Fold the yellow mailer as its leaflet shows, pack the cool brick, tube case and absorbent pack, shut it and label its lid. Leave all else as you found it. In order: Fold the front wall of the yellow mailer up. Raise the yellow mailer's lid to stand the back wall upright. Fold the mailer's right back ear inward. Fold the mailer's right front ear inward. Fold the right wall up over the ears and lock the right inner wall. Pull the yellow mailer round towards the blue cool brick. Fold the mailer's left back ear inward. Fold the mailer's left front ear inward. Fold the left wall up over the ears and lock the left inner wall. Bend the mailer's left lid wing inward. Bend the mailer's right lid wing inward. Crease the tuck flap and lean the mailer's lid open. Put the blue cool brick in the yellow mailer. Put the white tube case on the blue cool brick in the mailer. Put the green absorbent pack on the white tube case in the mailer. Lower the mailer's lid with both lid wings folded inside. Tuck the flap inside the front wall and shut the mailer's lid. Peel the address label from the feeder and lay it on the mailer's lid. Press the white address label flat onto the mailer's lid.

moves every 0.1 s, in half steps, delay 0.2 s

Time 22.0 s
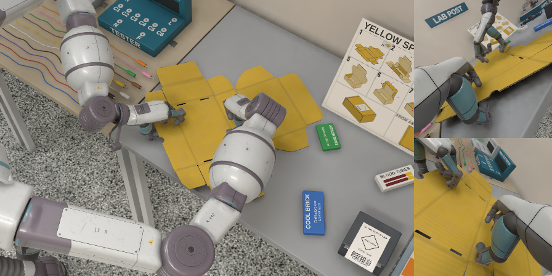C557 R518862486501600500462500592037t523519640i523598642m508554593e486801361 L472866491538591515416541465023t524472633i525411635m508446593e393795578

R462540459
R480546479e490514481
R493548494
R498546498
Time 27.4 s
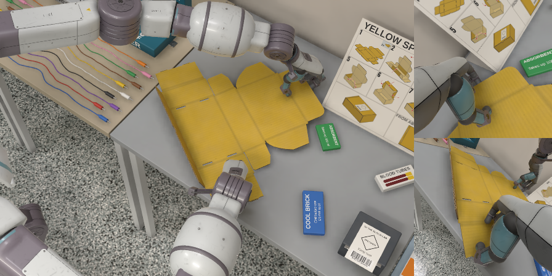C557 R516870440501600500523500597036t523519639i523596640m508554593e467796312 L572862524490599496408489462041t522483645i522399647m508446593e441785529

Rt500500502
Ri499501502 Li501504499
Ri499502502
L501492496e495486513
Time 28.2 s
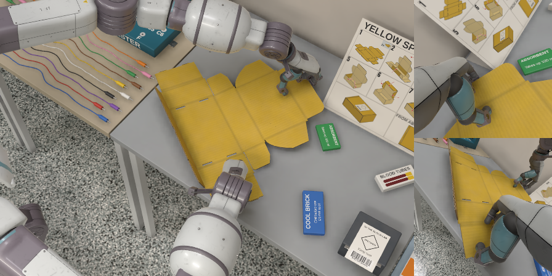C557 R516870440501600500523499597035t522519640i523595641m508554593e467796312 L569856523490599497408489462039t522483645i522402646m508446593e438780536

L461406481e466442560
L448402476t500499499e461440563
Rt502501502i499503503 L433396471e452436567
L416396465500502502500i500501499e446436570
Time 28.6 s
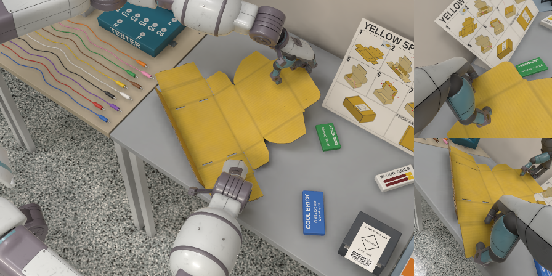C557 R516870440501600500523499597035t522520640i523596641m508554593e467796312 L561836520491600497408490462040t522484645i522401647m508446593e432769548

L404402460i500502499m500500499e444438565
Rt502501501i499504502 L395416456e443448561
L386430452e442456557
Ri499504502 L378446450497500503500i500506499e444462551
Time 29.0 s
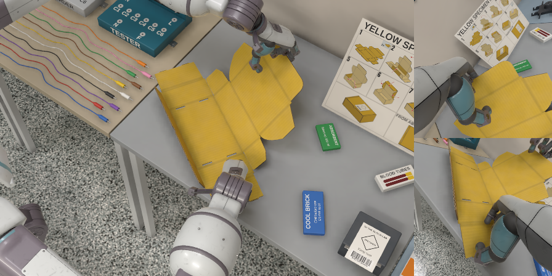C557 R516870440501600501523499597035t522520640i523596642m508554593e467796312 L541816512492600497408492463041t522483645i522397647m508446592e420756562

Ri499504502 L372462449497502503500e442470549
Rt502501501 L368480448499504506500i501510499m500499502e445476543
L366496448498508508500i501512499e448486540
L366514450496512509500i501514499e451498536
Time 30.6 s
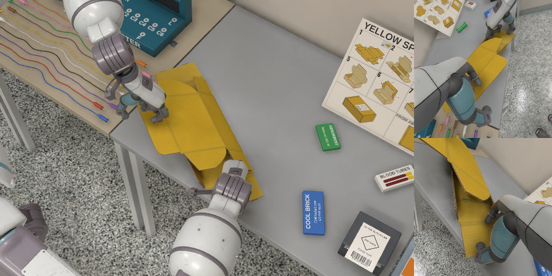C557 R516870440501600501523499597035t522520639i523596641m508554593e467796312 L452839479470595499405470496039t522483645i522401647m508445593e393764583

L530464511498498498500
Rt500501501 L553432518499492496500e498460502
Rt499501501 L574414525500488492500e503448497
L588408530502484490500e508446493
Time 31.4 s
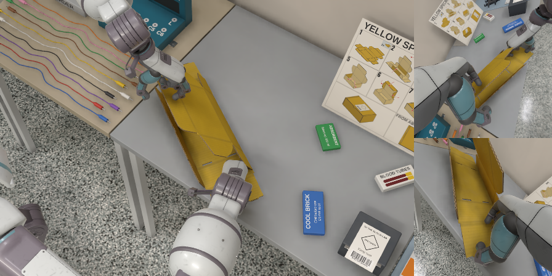C557 R516870440501600501523499597035t522520639i523597641m508554593e467796312 L475814487480598496404480481039t522483645i522400647m508445593e395752582

Rt498501501 L603436533503484486500e525470479
L580426526503486488500e518464482
L552430516e514464483
L531448509503496497500e506472491
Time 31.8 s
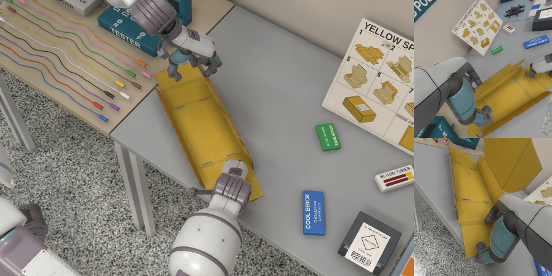C557 R516870440501600501523499597035t522520639i523596641m508554593e467796312 L495801494489599496405489470040t522483645i522400647m508445593e400746578

L515478505
L508496502
hold
hold
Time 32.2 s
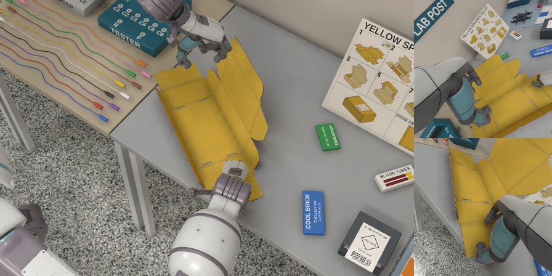C557 R516870440501600501523498597035t522520639i523596641m508554593e467796312 L498793495491600497406491468040t522483645i522400647m508445593e401743576

Rt498502501
L506506501
Rt497502501
L508506500
L508506500
hold
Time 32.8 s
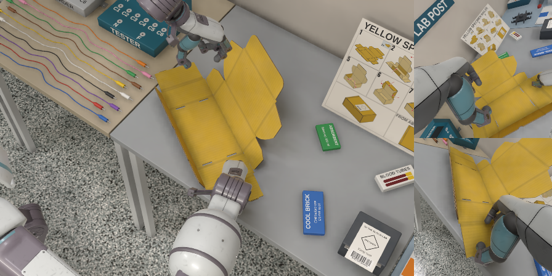C557 R516870440501600501523498597035t521521639i523596641m508554593e467796312 L498793495491600497406491468040t522483645i522400647m508445593e401743576

hold
Rt498501501
L503504505t500502503i500499502
Rt499500501 L488498528500496498500t500503507i500496508
L467490558500492498500t499507508i500496507
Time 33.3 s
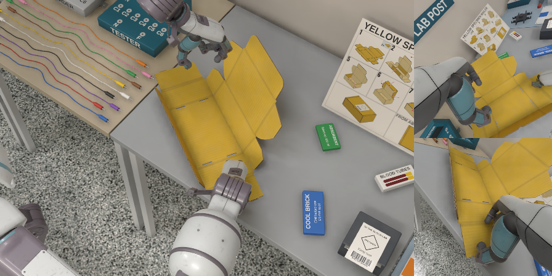C557 R516870440501600501523498597034t520521639i523596641m508554593e467796312 L498793495491600497406491468040t522483645i522400647m508445593e401743576

L443482590500486498500t495509505i500492504e413496552
Ri498506503 L431480608500484498500t497510502i500490501e393496558
L440492620501478496500t500511500i500488500e389506555
L460514624503470497500t504512500i500489500e406516545
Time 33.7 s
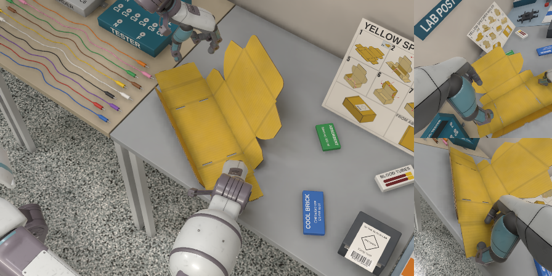C557 R516870440501600501523498597034t520521639i523596641m508554593e466796312 L489790507493600497408493462052t519492653i522392654m508445593e385742585

L499548616505460497500t503512500i500490500e447528525
Rt500499501 L535576602505454497500t501511499i500491499e492532508
L555606582504456499500t500509499i500492499e526538495
L561616565505462497500e539544490
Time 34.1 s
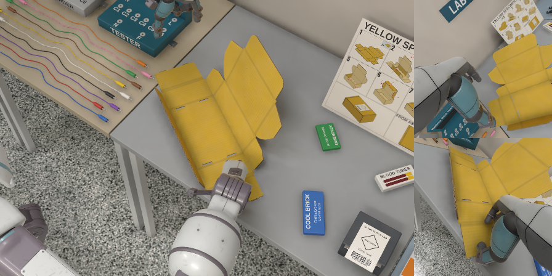C557 R516870440501600502523498597034t520521639i523596642m508554593e466797312 L482794531498600497419497442075t522507653i521377654m508445593e373748591

L549632540505472497500e541552489
Rt500499501 L533646518504482499500e537560490
Ri498507503 L522644501e531558489
L514648493500496500500e525560491
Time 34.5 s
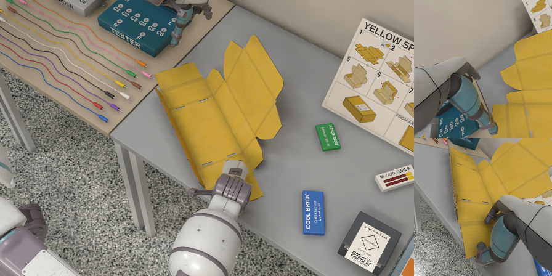C557 R516870440501600502523498597034t520521639i523596642m508554593e466796312 L492818542500600499435499424085t521514652i521372653m508445593e380757590

L513648489494498499500e518568492
L515642489491500496500e510570494
Rt501499501 L518612475487500493500e510554492
L518582457489500493500
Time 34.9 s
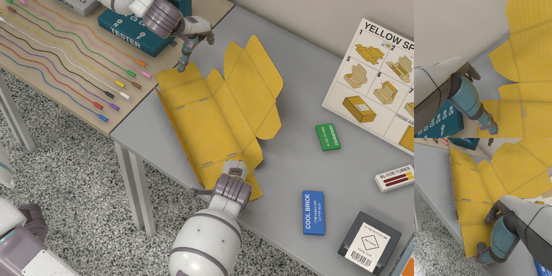C557 R516870440501600502523498597034t520521639i523596642m508554593e466796312 L494846541500600497437498423085t521514652i522372653m508445593e384770588

Rt501499501i498508503 L515542442494500488500
L507522440502500484500
L495506448515500471500
L488502454526502459500e503528495
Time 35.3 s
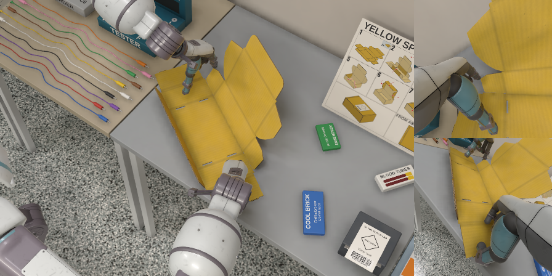C557 R516870440501600502523498597034t521521639i523596642m508554593e467796312 L496859533507599492437498423086t521514652i521370653m508445593e387777586

L487512464527504461500
Ri498509502 L495524476520504474500i502503501
Rt501498501 L500538490511502488500i502503501
L503544495i502504502
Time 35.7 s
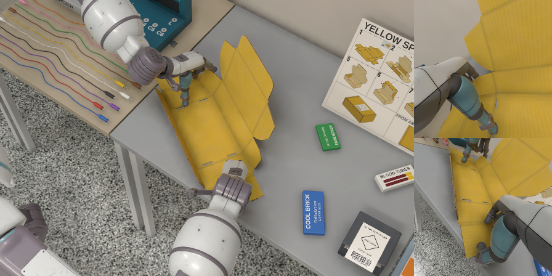C557 R516870440501600502523498597034t520521639i523596642m508554593e466796312 L495859525531595507439525425086t521514652i520369652m508445593e388783584

L504536499
Ri498508503 L502536500502500500500i501498499
Lt502501500i500499500
Lt502502500
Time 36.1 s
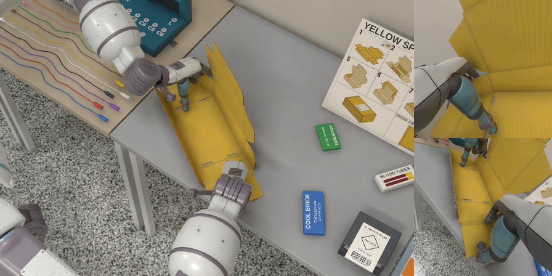C557 R516870440502600502523498597034t520522639i523597641m508554593e467796312 L495862524533594507439527426083t520512652i523372653m508445593e388785584

Lt502503499i499499500
Rt502496501 Lt502504499i499500500
hold
Lt502504499
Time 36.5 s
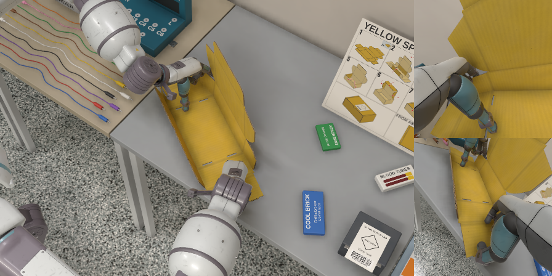C557 R516870440501600502523498597034t520522639i523597641m508554593e466796312 L495862524532595505438525426084t521512652i523369652m508445593e387785584

R502520500t501493505i497511507 Lt502505499
R500494498498500502500t501491509i497514512 Li499502500
R513474497498490500500t502493512i498514514 Lt503505498
R542466495496470499500t501492509i499515508 Lt503506498i499501500
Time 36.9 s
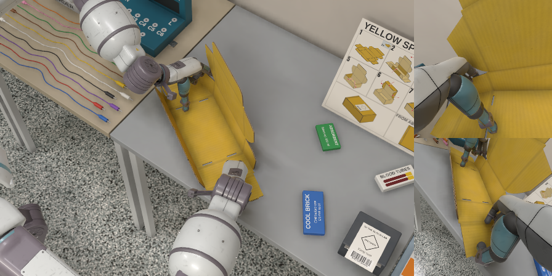C557 R516870440501600502523498597035t521520640i523596642m508554593e466796312 L495862524532595505438525426084t521512652i522370653m508445593e387785584

R570462499496452501500t499492505i501514502
R592458500495438503500t501493502i501503499
R605462507495434503500t502495501e565498603
R613480533499440504500t500497500i500498499e571504633 Lt504505499e510512492
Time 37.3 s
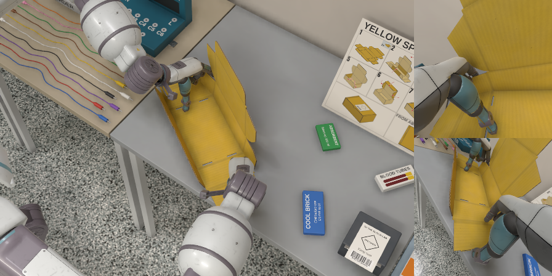C557 R523863439502600501505499600056t522508652i521614656m508554593e469794314 L495862525532595505438525426084t521513652i521371653m508445593e387785585

R602504558502454502500e566512646
R556528570505474503500 Lt504506498
R505536559506490501500
R460528522504498501500 Li501500500
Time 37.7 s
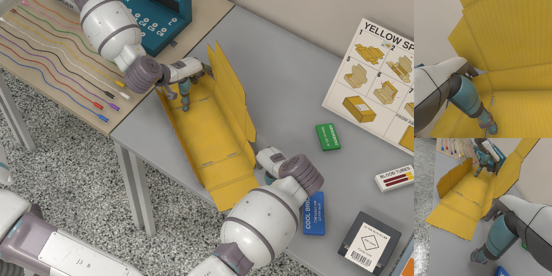C557 R543859444500600502466498594061t522503653i521613654m508554593e481796338 L495862525532595505438525426085t520514652i521371653m508445593e387784585

R437516490 Lt504504499i501501500
R421514478e472500432 Lt504504499i500503501
R413518493500500498500e473500439 Li500503501
R417516524502500492500e481502459 L500528500t504503499
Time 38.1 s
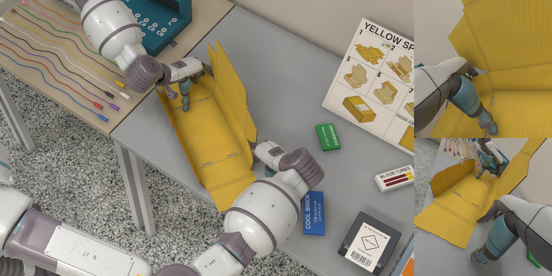C557 R538864450498600505462495592061t522503653i521613654m508554593e481800341 L495862525532595505438525426086t521515651i522371653m508445593e387784585

R428510556505500487500e491506484 Li500502501
R452502579504498480500 Lt504502499i501502501
R477500587503498478500 Li501503500
R502498584498500481500 Lt505501499
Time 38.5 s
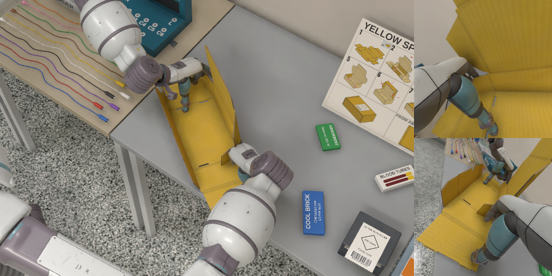C557 R521866454505600507462495593060t522503653i521612655m508554593e477801332 L495862524532595505438525426085t522516651i521374654m508445593e387784585

R515498569497500487500i500502500 Lt505502499
R515498542 Lt504502499i500502501
R509502516498500498500i500502500 Lt501504498i500506502
Ri500502500 Lt500504499i500508503
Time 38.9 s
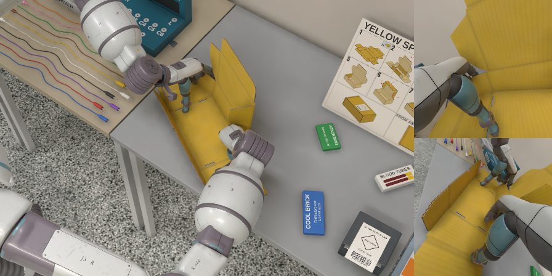C557 R521865469516598507461500592060t522503653i522612655m508554593e481801341 L495863525532594506438526426087t525518649i522376653m508445593e388784584

Li500507502m500500501
Lt499500500i500508502
Lt501499500
Lt499499499
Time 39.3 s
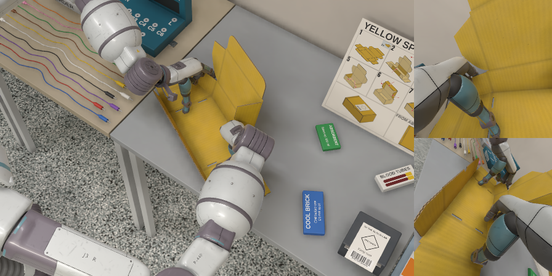C557 R521865470517598507462500592061t522503653i522614655m508554593e481802341 L496863525533594507439527425088t525520649i522375654m508446592e388784584

Ri499500500 Lt498499500
R496504483499500504500 Lt497502499i499508501
R487506456502500509500 Lt498501500m500499501
R491504428501500515500e479492446 Lt496499500i500507502
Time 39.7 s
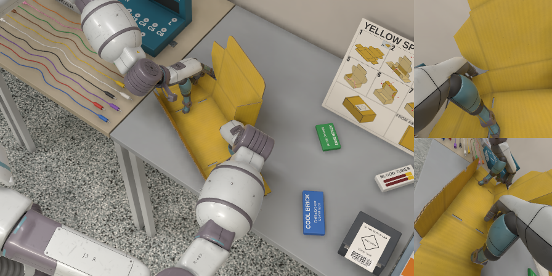C557 R521865470517598507461500592061t522503653i521614655m508554593e481802340 L496863525534594507439528425087t525519648i522376654m509446593e388785584

R505502413498500520500e482488451 Lt495499500i500506502
R507488403494500519500i500499500e483478449
R492474396490500516500e477470438 Lt495500500
R475458390490500510500e466460421 Li501507501
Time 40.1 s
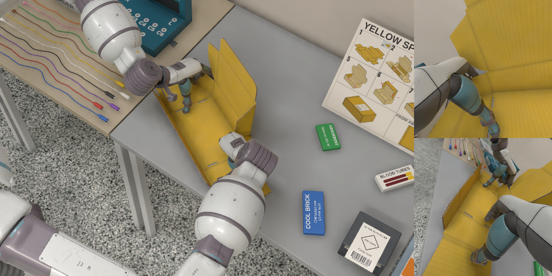C557 R520865455507600507462496592061t522503653i521614655m508554593e476800330 L495863525534594507440527425085t525518649i521379655m509446593e388785584

R457454388490500506500e458456413 Lt495499500
R438466394493500505500e447460406 Lt494499500i501505501
R418482408e439464406
R404506444e445478426
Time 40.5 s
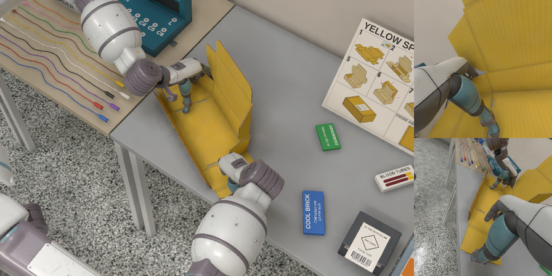C557 R514857433502600501462500592061t522503653i521613655m508554593e468791312 L496863525534594507440527425084t524518649i522382655m509446593e388785584

R401526486e464490457 Lt493500499i501506501
R421538525e490510492
R453536547 Lt493500499
R499526549 Lt492500499i500507502m500499500
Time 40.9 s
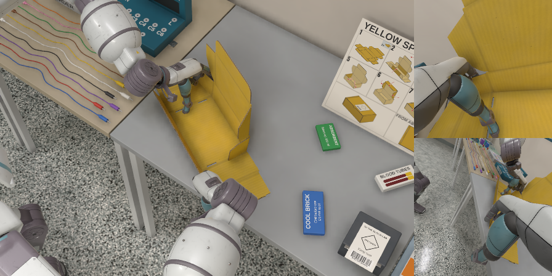C557 R494859424501600500462500592061t522503653i521613655m508554593e460789301 L495863524534594507440527425083t524518649i522381655m509446593e388785584

R542516540
R573510539 Li501506502
R580506546e543516563 Lt492499500i501505501
R563508567498500500500 Lt491499500
